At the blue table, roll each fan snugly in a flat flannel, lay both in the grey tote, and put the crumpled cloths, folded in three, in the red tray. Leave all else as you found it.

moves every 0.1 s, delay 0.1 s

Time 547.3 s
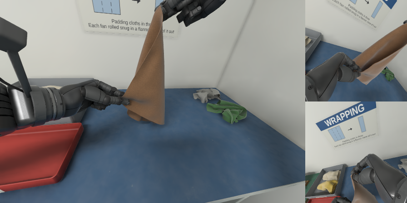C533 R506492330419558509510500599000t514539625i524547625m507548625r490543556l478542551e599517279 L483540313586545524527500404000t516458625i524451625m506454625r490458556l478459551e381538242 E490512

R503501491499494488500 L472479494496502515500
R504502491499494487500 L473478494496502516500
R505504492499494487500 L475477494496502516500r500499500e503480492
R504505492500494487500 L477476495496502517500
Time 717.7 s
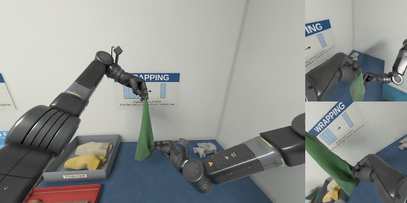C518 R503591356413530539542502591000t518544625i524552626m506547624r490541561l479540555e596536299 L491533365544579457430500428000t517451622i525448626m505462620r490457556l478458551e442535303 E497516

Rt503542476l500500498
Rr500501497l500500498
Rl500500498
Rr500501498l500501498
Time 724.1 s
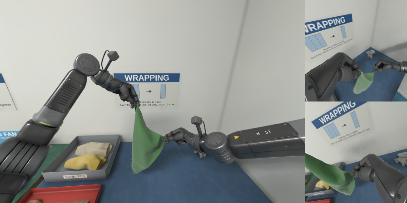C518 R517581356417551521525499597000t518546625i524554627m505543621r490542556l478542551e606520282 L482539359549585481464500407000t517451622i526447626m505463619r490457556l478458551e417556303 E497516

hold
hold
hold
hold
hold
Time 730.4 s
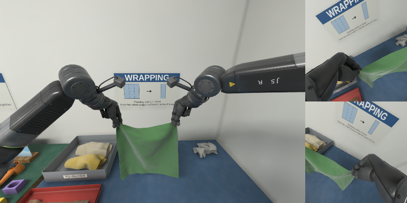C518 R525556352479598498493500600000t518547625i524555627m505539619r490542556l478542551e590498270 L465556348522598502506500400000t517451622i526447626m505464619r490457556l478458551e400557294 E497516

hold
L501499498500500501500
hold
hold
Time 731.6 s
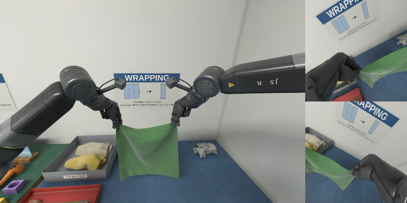C518 R525557352479598498493500600000t518547625i524555627m505539619r490542556l478542551e590498270 L465557348521598502507501400000t517451622i526447626m505464618r490457556l478458551e400557294 E497516

hold
hold
hold
hold
Re509510508
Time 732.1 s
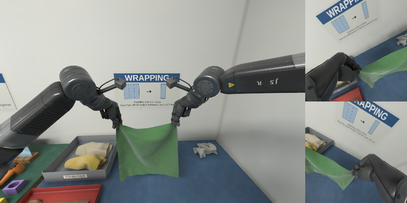C518 R525557352479598498493500600000t518547625i524555627m505539619r490542556l478542551e590498270 L465557348521598502507501400000t517451622i526447626m505464618r490457556l478458551e400557294 E497516

Re518520515
Re523527520
Re521529520
R500499499e518530521
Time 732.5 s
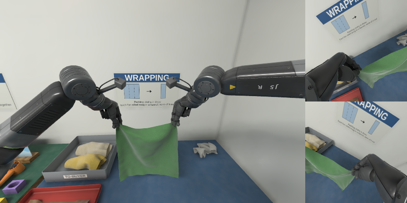C518 R525557352479598498493500600000t518547624i524555627m505539619r490542556l478542551e595504275 L465557348521598502507500400000t517451622i526447626m505464618r490457556l478458551e400557294 E497516

Re515531521
Re513530520 L500498498
Re511531520
Re508531520
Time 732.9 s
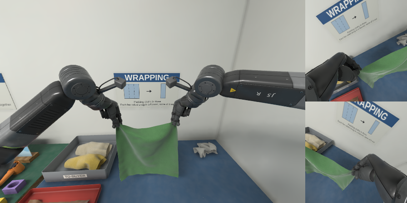C518 R525556352479598498493500600000t518548624i524555627m505539619r490542556l478542551e602515282 L465556348521598502507501400000t517451622i526447626m505464618r490457556l478458551e400557294 E497516

Re506533520
Re503532519
Re501532519
Re498531519
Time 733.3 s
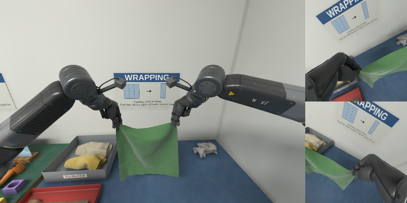C518 R525556352479598498493500600000t518548624i524555627m505539619r490542556l478542551e604527290 L465556348521598502507500400000t517451622i526447626m505464618r490457556l478458551e400557294 E497516

Re495531519
Re494532518
Re491533518
Re488532518
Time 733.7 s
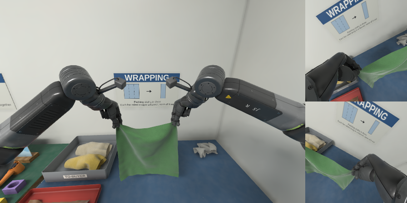C518 R525557352479598498493500600000t518548624i524555627m505539619r490542556l478542551e603540297 L465557348521598502507501400000t517451622i526447626m505464618r490457556l478458551e400557294 E497516

Re486533517 Le500500500
Re484531516
Re485525513
hold
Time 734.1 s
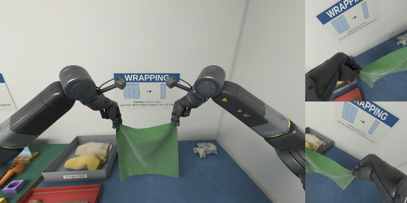C518 R525557352479598498493500600000t518548624i524555627m505539619r490542556l478542551e599552303 L465557348521598502507501400000t517451622i526447626m505464618r490457556l478458551e400557294 E497516

hold
hold
hold
hold
hold
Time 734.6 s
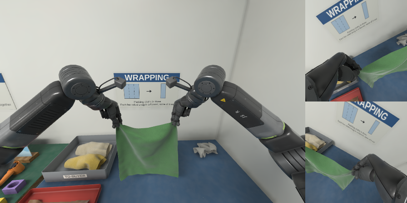C518 R525556352479598498493500600000t518548624i524555627m505539619r490542556l478542551e597555305 L465556348521598502507501400000t517451622i526447626m505464618r490457556l478458551e400557294 E497516

B500502500
B500507500
B499516500
B498525501
R495498498 B498533501
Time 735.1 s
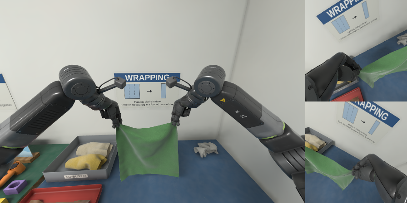C518 R525557352479598498493500600000t518548624i524555627m505539619r490542556l478542551e595555304 L465556348520598502507500400000t517451622i526447626m505464618r490457556l478458551e398557294 E497516

B497541501
B497548500
B497553501
B497558501
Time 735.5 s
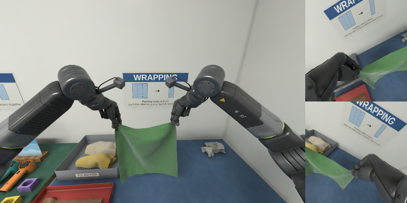C518 R525556352479598498493500600000t518548624i524555627m505539619r490542556l478542551e596555305 L464556348521598502507500400000t517451622i526447626m505464618r490457556l478458551e399557294 E497516

B496563501
B495565501
B495568502
B496568502
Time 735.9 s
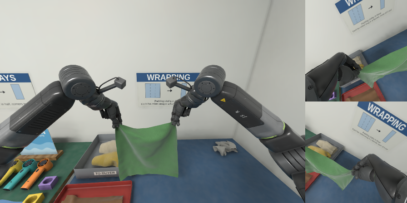C518 R525557352479598498493500600000t518548624i524555627m505539619r490542556l478542551e596555304 L465556348520598502507500400000t517451622i526447626m505464618r490457556l478458551e399557294 E497516

B496569501
B496567501
B496563501
B496560501
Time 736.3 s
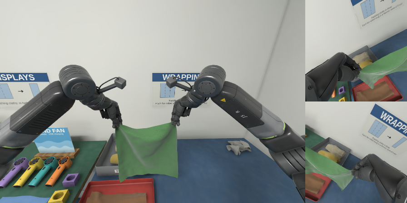C518 R525556352479598498493500600000t518548624i524555627m505539619r490542556l478542551e597555304 L465556348521598502507500400000t517451622i526447626m505464618r490457556l478458551e400557294 E497516

B496555501
B497549501
B497543501
B498536501
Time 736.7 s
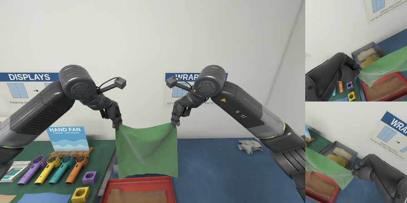C518 R525556352480598498493500600000t518548624i524555627m505539619r490542556l478542551e597555305 L465556348521598502507501400000t517451622i526447626m505464618r490457556l478458551e400557295 E497516

B498529501
B499519500
B499511500
hold
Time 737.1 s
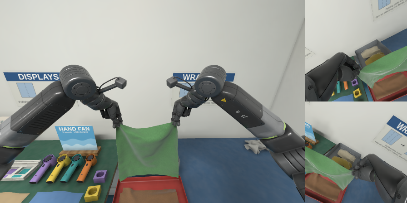C518 R526556352480598498493500600000t518548624i524555627m505539619r490542556l478542551e598555304 L465556348521598502507500400000t517451622i526447626m505464618r490457556l478458551e401557295 E497516

hold
hold
hold
hold
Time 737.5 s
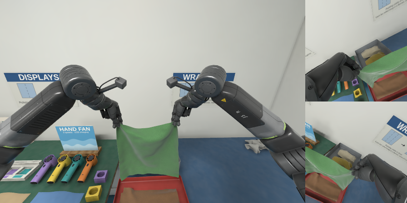C518 R525556352479598498493500600000t518548624i524555627m505539619r490542556l478542551e596555304 L465556348520598502506501400000t517451622i526447626m505464618r490457556l478458551e399557294 E497516

hold
hold
hold
hold
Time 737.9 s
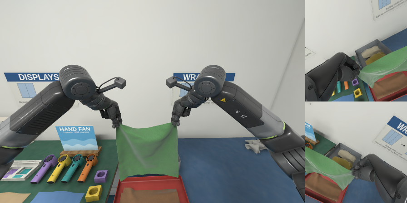C518 R525556352479598498493500600000t518548624i524555627m505539619r490542556l478542551e597555304 L465556348521598502507500400000t517451622i526447626m505464618r490457556l478458551e400557294 E497516

E500502
E501518
E504548
E507583
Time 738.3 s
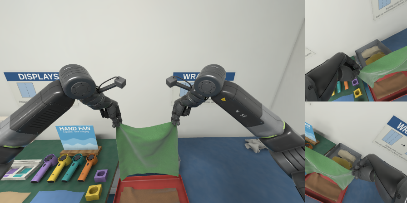C519 R525556352479598498493500600000t518548624i524555627m505539619r490542556l478542551e597555304 L465556348521598502506500400000t517451622i526447626m505464618r490457556l478458551e400556294 E497517

E509609
E509619
E508608
E506579
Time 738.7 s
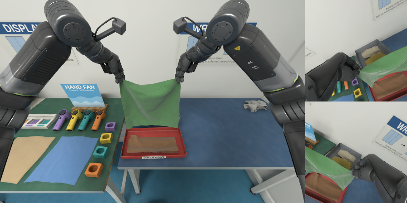C541 R529548354479598499496500600000t518548624i524555627m505539619r490542556l478542551e599547304 L469548351521598501503500400000t517451622i526447626m505464618r490457556l478458551e402548300 E499539

hold
hold
hold
hold
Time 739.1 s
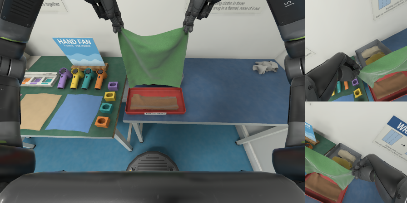C556 R532543356479598499498500600000t518548624i524555627m505539619r490542556l478542551e601542305 L472543356521598501501501400000t517451622i526447626m505464618r490457556l478458551e403543306 E500555

hold
hold
hold
hold
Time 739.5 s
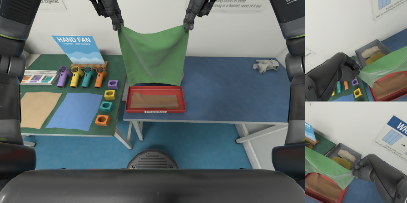C557 R532543356479598499498500600000t518548624i524555627m505539619r490542556l478542551e601542305 L472543356521598501501500400000t517451622i526447626m505464618r490457556l478458551e403543306 E500555

R500499498 L500499498
R501501494 L500501494
R502504489 L500504489e492498495
R503508482500501500500 L500508483e486497491
R504510477 L499510479e486500491
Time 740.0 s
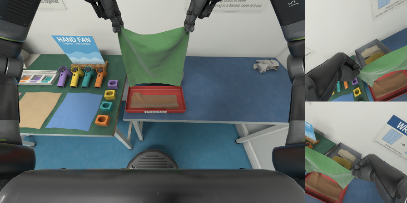C557 R532544354479598500499500600000t518548624i524555627m505539619r490542556l478542551e602542304 L472544353521598501501501400000t517451622i526447626m505464618r490457556l478458551e402543305 E500555

R504511474 L499511476499501500500e488503492
R504512474 L500513475
R503512475e516502488 L500512475
R503514475500501500500e517498486 L500513476
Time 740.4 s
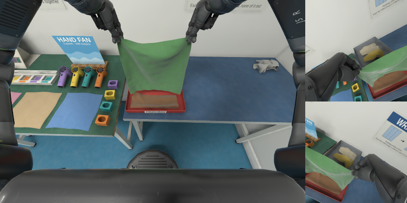C557 R534549345479598500499500600000t519548624i524555627m505539619r490542556l478542551e607545301 L472549345521598500500500400000t517451622i526447626m505464618r490457556l478458551e397544302 E500555

R503513474e516497486 L500513476
R503513474e513503489 L500513474
R502513473 L499513473e489500491
R502513472 L498513472e485497488
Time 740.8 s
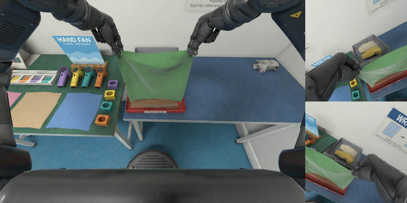C557 R535554336479598501500500600000t519548624i524555627m505539619r490542556l478542551e613545296 L471554335521598500500500400000t517451622i526447626m505464618r490457556l478458551e394546300 E500555

R501512472 L497513473e487496488
R501513473 L498513473
R501515477 L498515477
R501517481 L499517481
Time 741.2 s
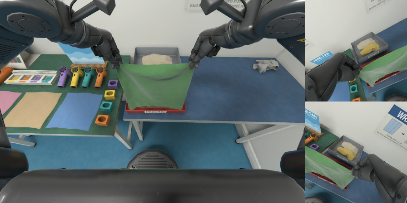C557 R536560326479598501500499600000t519548624i524555627m505539619r490542556l478542551e616547293 L471560326521598500500500400000t517451622i526447626m505464618r490457556l478458551e389546296 E500555

R500520486 L499520485
R500522489 L500522488
R500521493 L499521492
R500516495 L500516495
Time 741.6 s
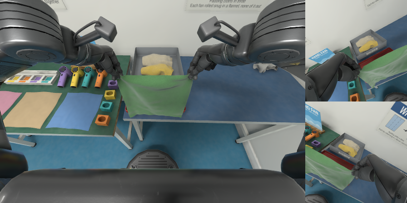C557 R536568320479598500500500600000t519548624i524555627m505539619r490542556l478542551e619550290 L470568320521598500500500400000t517451622i526447626m505464618r490457556l478458551e387549294 E500555

R500509497 L500509498
hold
hold
R500499500
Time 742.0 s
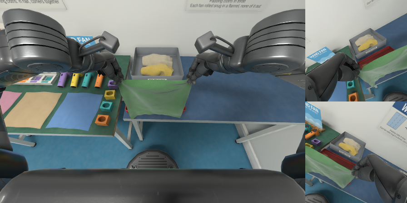C557 R536571319479598500500500600000t519548624i524555627m505539619r490542556l478542551e620553289 L470572320521598500500500400000t517451622i526447626m505464618r490457556l478458551e386552293 E500555

hold
hold
hold
hold
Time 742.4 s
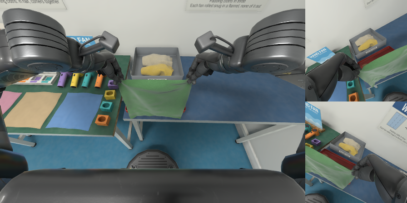C557 R536571320479598500500500600000t519548624i524555627m505539619r490542556l478542551e620553289 L470571320521598500500500400000t517451622i526447626m505464618r490457556l478458551e386552293 E500555

hold
L500500500
hold
hold
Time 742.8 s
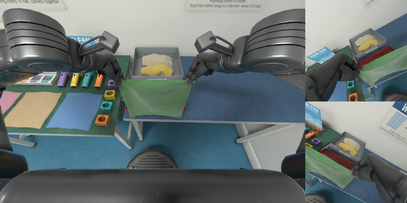C557 R536571320479598500500500600000t519548624i524555627m505539619r490542556l478542551e620553289 L470572320521598500500500400000t517451622i526447626m505464618r490457556l478458551e386552293 E500555

hold
hold
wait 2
R500500503 L500499504
R500500508 L500499508
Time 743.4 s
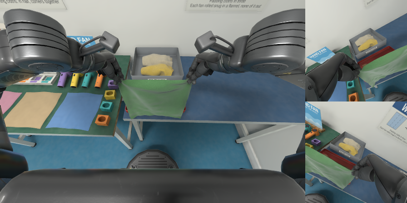C557 R536571320479598500500500600000t519548624i524555627m505539619r490542556l478542551e620553289 L470572320521598500500500400000t517451622i526447626m505464618r490457556l478458551e386552293 E500555

R500501514 L500500514
R500501519 L500501518
R499502521 L500502521
R499502521 L500503520
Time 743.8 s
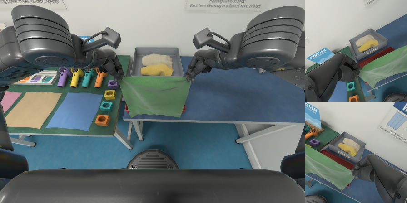C557 R536572324479598500500500600000t519548624i524555627m505539619r490542556l478542551e619554290 L470572325521598500500500400000t517451622i526447626m505464618r490457556l478458551e387553293 E500555

R500503520 L500503520501500500500
R500504520 L500503520
R500504519 L500504520
R500505519 L500505519
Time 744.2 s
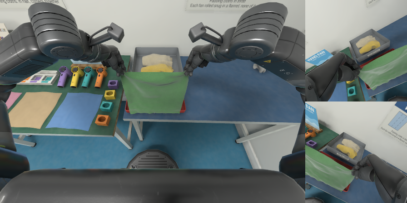C557 R536573333479598500500500600000t519548624i524555627m505539619r490542556l478542551e618555291 L471573333521598500500500400000t517451622i526447626m505464618r490457556l478458551e388555294 E500555

R500506519 L500506519
R500507519 L500506519
R500507519 L500507518e502502502
R500508518 L500508518
